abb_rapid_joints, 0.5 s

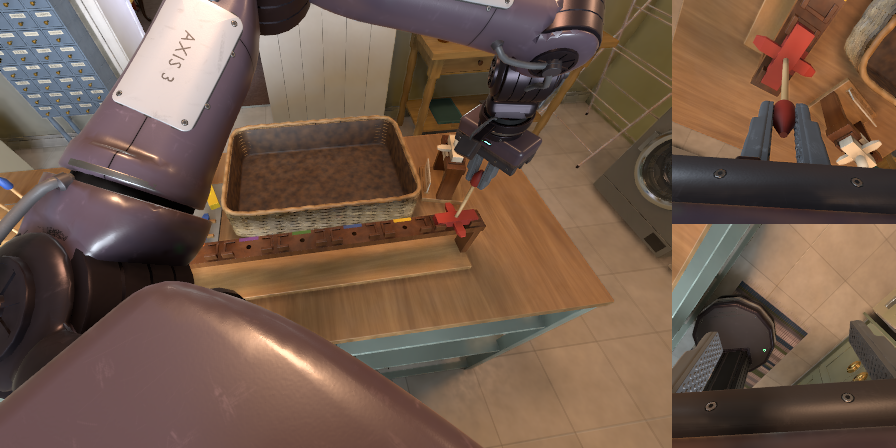R joints 141 50 -142 94 -79 29 123, 494 -364 1176, 0 0 -100, 0 -100 0, 110. L joints 119 15 -118 82 -67 23 139, 579 63 1151, 16 -5 -99, 32 95 0, 17. Torso joints 839. Base. Head 36 54. Camera 116 44 1543, 47 35 -81, 59 -80 0
T_ROB_R: MoveAbsJ [141.1,50.1,-142.1,94.2,-79.0,29.1,122.6], vmax, fine, tool0;
T_ROB_R: g_MoveTo 110.0;
T_ROB_L: MoveAbsJ [119.3,15.2,-117.9,81.9,-67.5,23.2,138.8], vmax, fine, tool0;
T_ROB_L: g_MoveTo 17.1;
Set_torso [838.9];
Set_base [0.0,0.0,0.0];
Set_head [36.4,54.2];

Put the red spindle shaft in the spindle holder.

T_ROB_R: MoveAbsJ [140.9,50.0,-142.1,94.1,-78.9,29.1,122.6], vmax, fine, tool0;
T_ROB_L: MoveAbsJ [111.3,14.9,-121.1,82.3,-60.9,16.5,140.3], vmax, fine, tool0;
T_ROB_L: g_MoveTo 0.0;
Set_base [0.0,0.1,0.0];
